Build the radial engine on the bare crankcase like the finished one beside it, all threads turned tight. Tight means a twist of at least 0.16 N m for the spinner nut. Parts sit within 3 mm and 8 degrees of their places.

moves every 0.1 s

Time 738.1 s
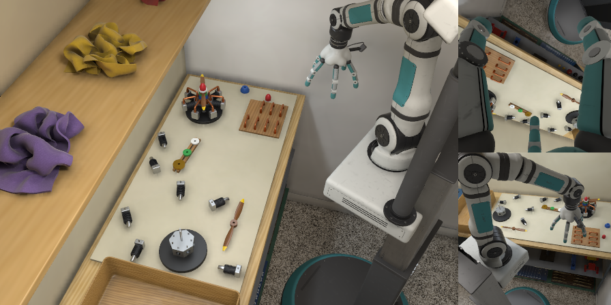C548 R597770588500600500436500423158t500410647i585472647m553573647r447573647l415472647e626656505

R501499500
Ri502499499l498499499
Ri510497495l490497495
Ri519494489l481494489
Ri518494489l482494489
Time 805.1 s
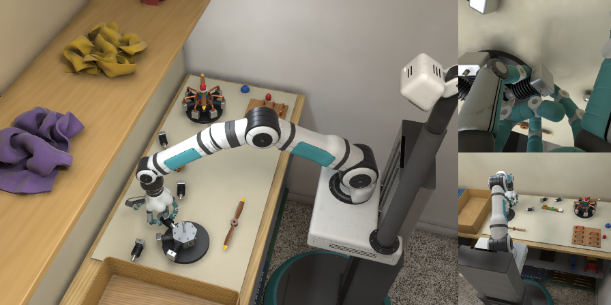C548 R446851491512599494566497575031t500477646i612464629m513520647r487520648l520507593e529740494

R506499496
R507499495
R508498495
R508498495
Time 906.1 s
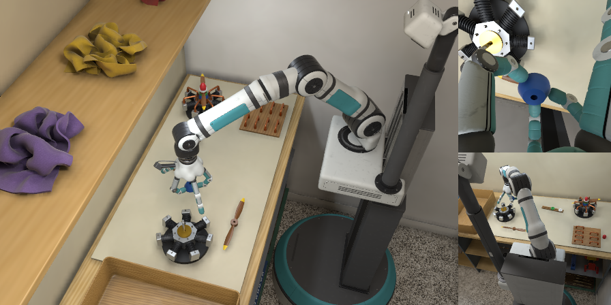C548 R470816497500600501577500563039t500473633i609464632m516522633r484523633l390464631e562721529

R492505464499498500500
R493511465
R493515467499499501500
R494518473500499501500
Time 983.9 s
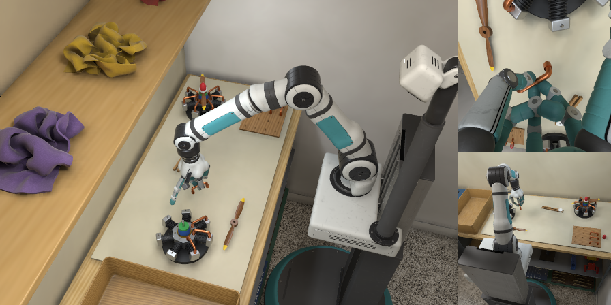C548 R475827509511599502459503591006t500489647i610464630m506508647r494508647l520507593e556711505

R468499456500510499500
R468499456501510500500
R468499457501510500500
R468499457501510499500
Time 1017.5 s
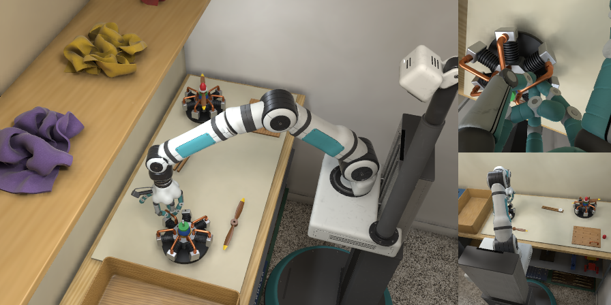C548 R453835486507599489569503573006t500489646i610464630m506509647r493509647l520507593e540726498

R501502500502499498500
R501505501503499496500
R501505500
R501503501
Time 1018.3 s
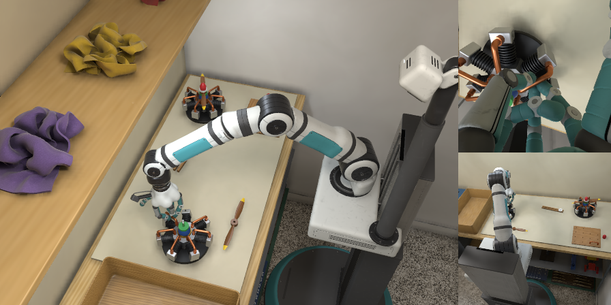C548 R453839486511599492568499573006t500489646i610464630m506509647r493509647l520507593e537729497

R503500499501499501500
R502500499502499503500
R502500499503500504500
R503501500504500504500
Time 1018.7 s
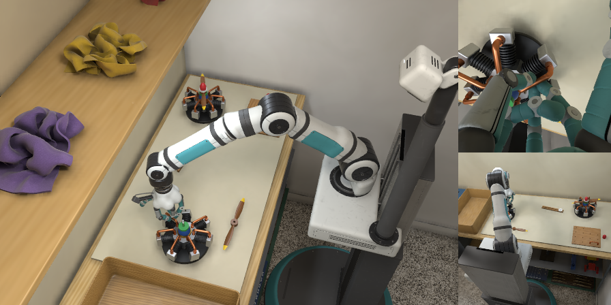C548 R454839485507600495568499574006t500490646i610464630m506509647r493509647l520507593e539728496

R503502500504500504500
R503502499504500504500
hold
hold
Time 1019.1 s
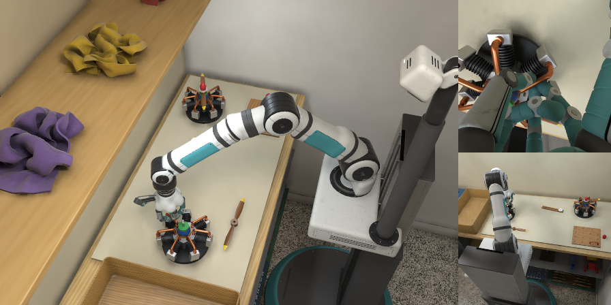C548 R454840485502600500568499574006t500490646i610464630m506509647r493509647l520507593e540726494

hold
Rt500496500i501500499m504506500r496505500
Rt500490499r496506501
Rm504506500r496506500
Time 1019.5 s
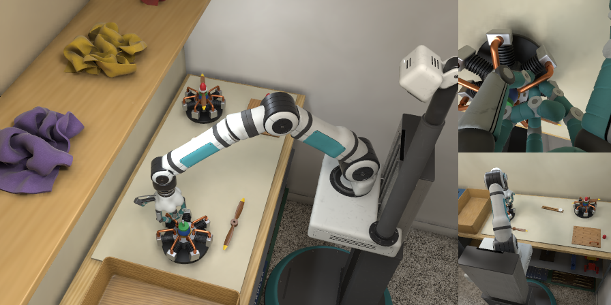C548 R454840485503600500568499574016t500484645i610465631m509513647r491513647l520507593e540726494

Rt500492499i502499499m504505500r496505500
Rt500499501m502501500r499502500
Rr499500500
Rt500502502m500499500r501499500
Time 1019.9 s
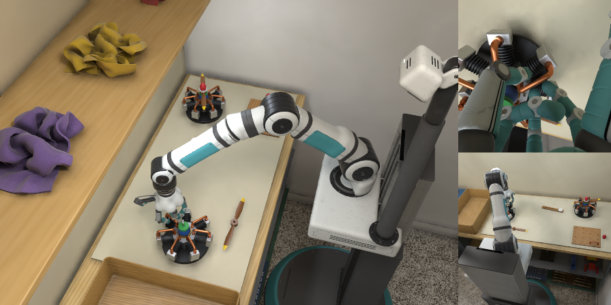C548 R454840485503600500568499574023t500480646i612464629m511516647r489516647l520507593e540726494

hold
hold
Rt500501500
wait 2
R501492501
R502484502
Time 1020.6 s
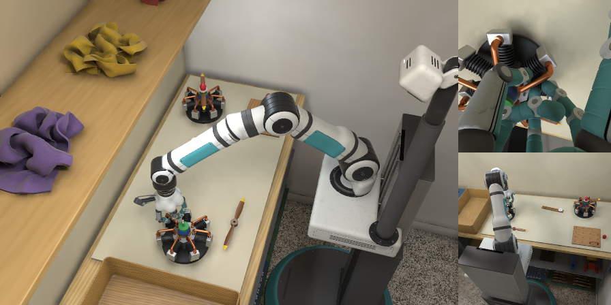C548 R454839485503600500568498574021t500482647i612464629m511515647r489515647l520507593e541726494

R507474509500497500500
R514470518500493500500
R522475531499489501500
R529485541499485501500
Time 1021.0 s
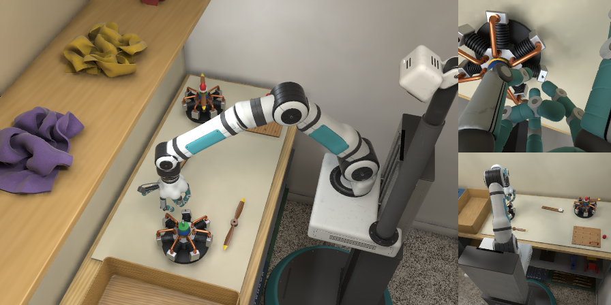C548 R459829492502600499560499580021t500482647i612464629m511515647r489515647l520507593e548718498

R534493548500483500500
R536498551500482500500
R537499551499481500500
R537499551499481500500
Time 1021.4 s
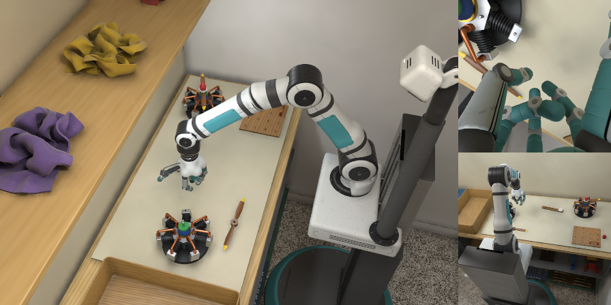C548 R474827514501600499537501593021t500482647i612464629m511515647r489515647l520507593e558709506

R536499552500481500500
R536499552500481500500
R537499551500481501500
R537499551500481501500
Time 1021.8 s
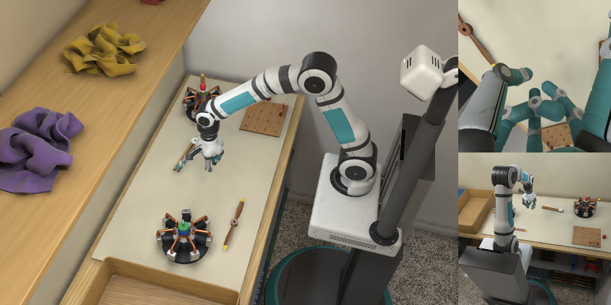C548 R489827536501600498509502600021t500482647i612464629m511515647r489515647l520507593e568705514

R537499551500481500500
R536499551500481500500
R536500551500482500500
R536499552500482500500
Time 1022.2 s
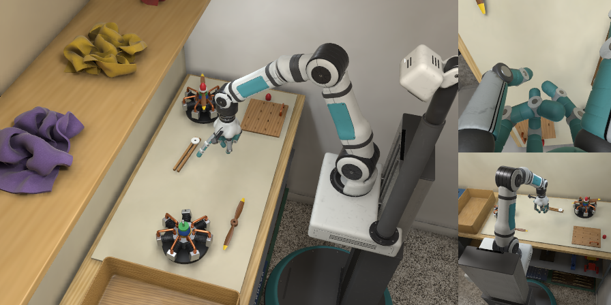C548 R504827559500600497481503598021t500482647i612464629m511515647r489515647l520507593e575703520

R536499552500481501500
R536499551500481501500
R537499551500481500500
R537499551500481500500
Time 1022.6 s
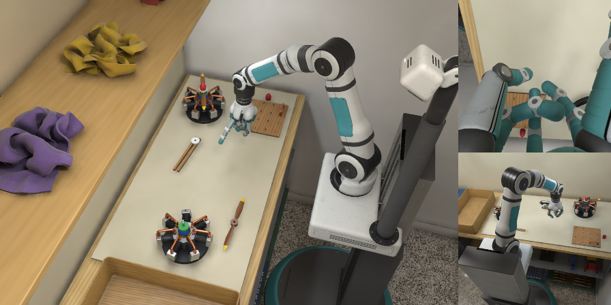C548 R519827581500600496454503589021t500482647i612464629m511515647r489515647l520507593e579703528

R536499551501481501500
R536500550501481501500
R536500550500481501500
R536499551500481500500
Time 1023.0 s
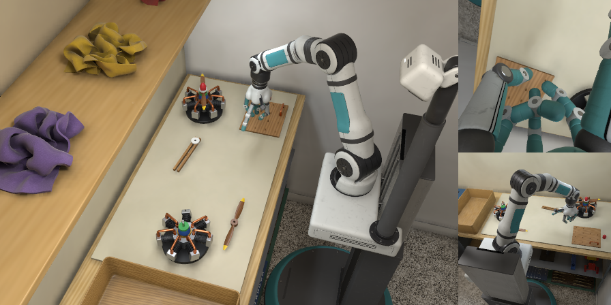C548 R535827604499600495431502573021t500482647i612464629m511515647r489515647l520507593e583706538

R536500551501482500500
R536503550501482501500
R536511550500481501500
R536521550500481501500
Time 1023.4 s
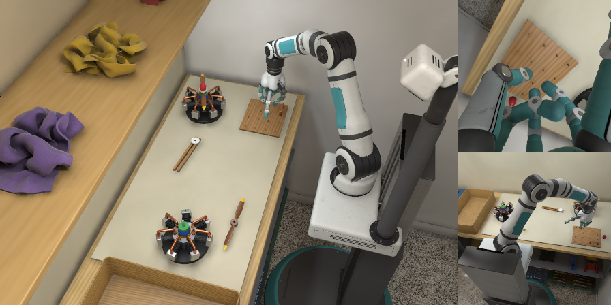C548 R548828624499600495416501554021t500482647i612464629m511515647r489515647l520507593e586713551

R533533547501483501500
R530538541501485501500
R522531529501489500500
R513519517501493500500
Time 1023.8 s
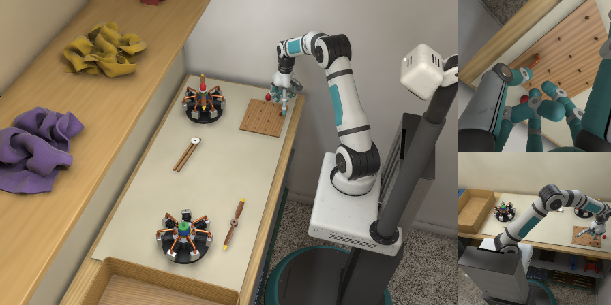C548 R563844645499600494405500531021t500482647i612464629m511515647r489515647l520507593e588726566

R505508507
R501502501501499500500
hold
hold
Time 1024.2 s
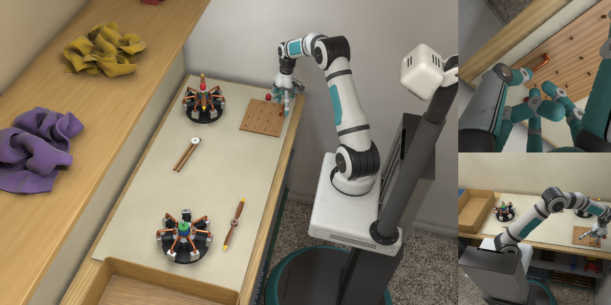C548 R564846647499600495404500527021t500482647i612464629m511515647r489515647l520507593e588728568

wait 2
R500499498
R500498497
R500498497
hold
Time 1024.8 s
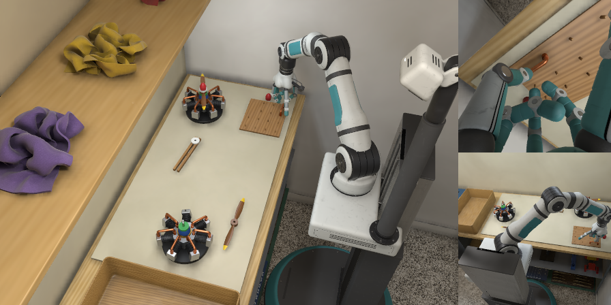C548 R563846646499600495404500528021t500482647i612464629m511515647r489515647l520507593e588727568

hold
R500506499
R501512499
R501515499
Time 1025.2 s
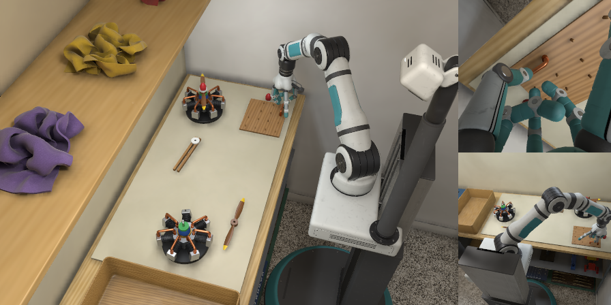C548 R563848646499600495404500528021t500482647i612464629m511515647r489515647l520507593e588729569

R501515499
R500513499
R500510499
R501507499
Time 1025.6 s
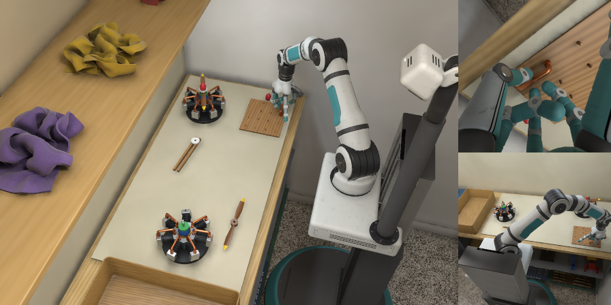C548 R563855646499600495404500528021t500482647i612464629m511515647r489515647l520507593e587732571

R501503499
hold
hold
Rt500508500m496494500r504494500
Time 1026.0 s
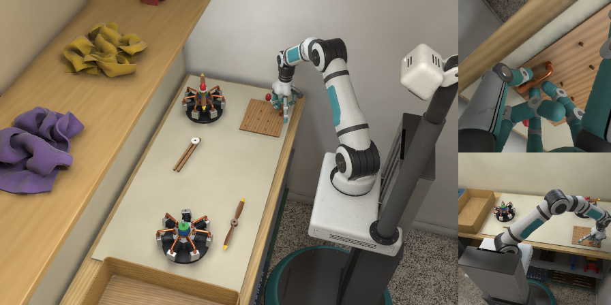C548 R563856646499600495404500528021t500482647i612464629m511515647r489515647l520507593e587732571

hold
Rm496494500r504494500
Rm497496499
Rt500503499m497496499r503496499
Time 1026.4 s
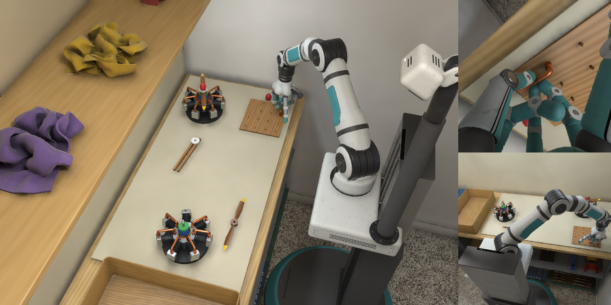C548 R563856646499600495404500528008t500488648i612464629m507510648r493509648l520507593e587732571

Rt500505498m496495498r504494497
Rt500507497m494493497r505493496
Rt500508496m494493496r506493495
Rt500509494m493492494r506493494
Rt500510493m494493494
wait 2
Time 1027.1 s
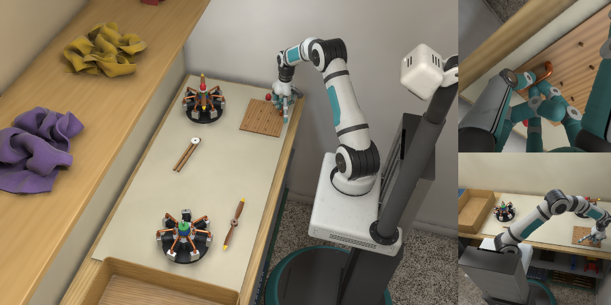C548 R563856646499600495404500528006t500489646i612464629m506509647r493509647l520507593e587732571

R501494498
R500487498
R499477496
R496468493
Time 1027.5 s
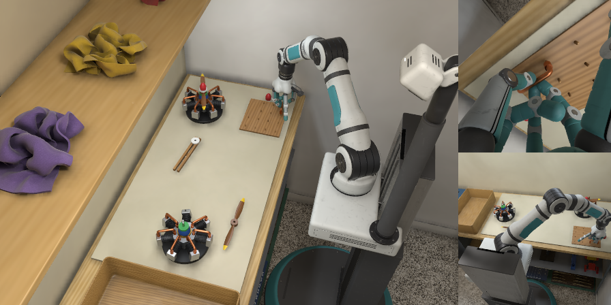C548 R563851646499600495404500528006t500489646i612464629m506509647r493509647l520507593e588729569

R490463484500499500500
R484464474499498500500
R477471464498498500500
R473481458498498500500
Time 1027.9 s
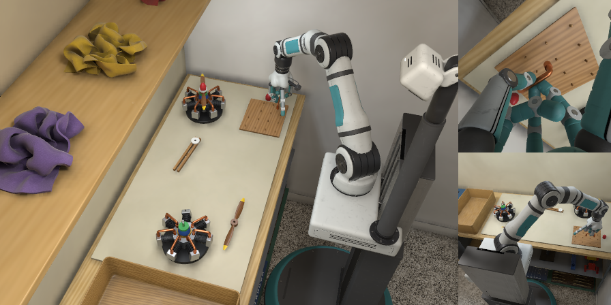C548 R558838638499600494403500526006t500489646i612464629m506509647r493509647l520507593e587719559

R471491455499497499500
R471496454499497499500
R472498454498497500500
R472499455498497500500
